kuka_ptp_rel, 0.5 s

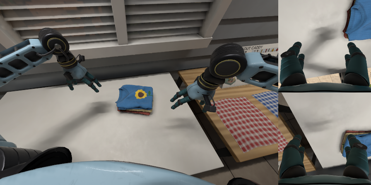R joints 108 58 -95 128 104 -91 -22, 364 -176 221, 0 2 -100, -3 100 2, 112, tips 18 -66 131, 19 66 131, -19 66 131, -19 -66 131. L joints 92 78 -80 118 -84 100 -48, 403 328 221, 1 0 -100, 3 -100 0, 112, tips 18 66 131, 19 -66 131, -19 -66 131, -19 66 131. Torso joints 685. Base. Head 8 52. Camera 127 11 579, 61 9 -79, 14 -99 0

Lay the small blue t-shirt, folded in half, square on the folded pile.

R: PTP_REL {A1 1.88, A2 0.47, A3 -1.91, A4 0.20, A5 0.51, A6 0.68, A7 -0.56}
L: PTP_REL {A1 -0.08, A2 1.07, A3 0.28, A4 0.19, A5 0.25, A6 0.22, A7 -0.80}
